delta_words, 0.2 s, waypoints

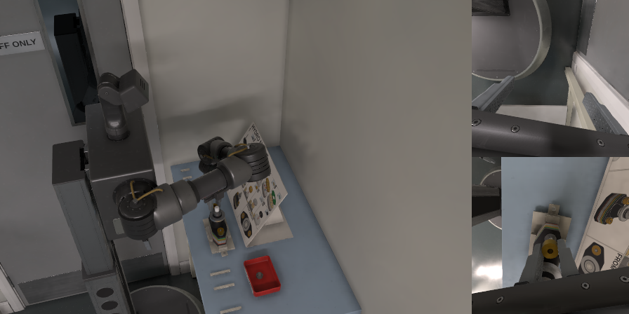R -96 1420 1237, 0 100 0, 78 0 62, 23. L -410 1794 1380, 9 100 2, -5 -2 100, 110. Camera 2381, -1 68 73, 100 1 0

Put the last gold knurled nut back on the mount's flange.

R down 2 tipaway 0 close 10 L down 1
